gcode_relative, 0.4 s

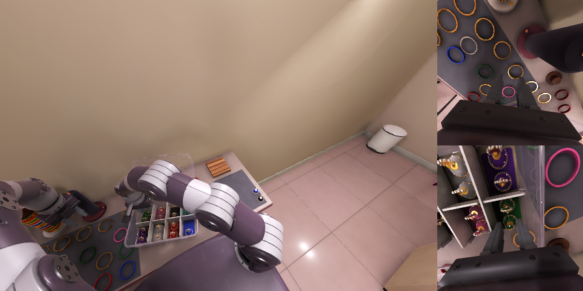R 435 153 888, 0 0 -100, 30 95 0, 30. L 464 383 989, -1 0 -100, 71 -71 0, 30. Base. Camera 16 -34 1618, 64 -32 -70, -44 -90 0

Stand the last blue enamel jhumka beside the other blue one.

T1 G91 G1 X0.2 Y-0.9 Z11.1 A0.0 B0.0 C0.0 S30.5
